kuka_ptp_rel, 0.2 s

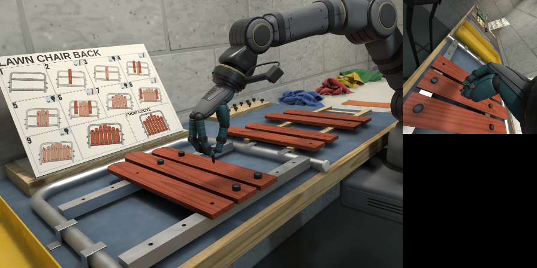R joints -57 30 19 69 -10 46 1, 242 543 101, -1 -1 -100, 28 96 -1, 8, tips 13 29 104, 21 48 105, 5 51 105. Torso joints 426. Base. Camera -168 924 289, 73 -63 -27, -67 -73 -10

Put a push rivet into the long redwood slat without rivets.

PTP_REL {A1 -5.44, A2 6.92, A3 -0.35, A4 -9.81, A5 -2.68, A6 2.73, A7 1.40}
GRIP(0.0)
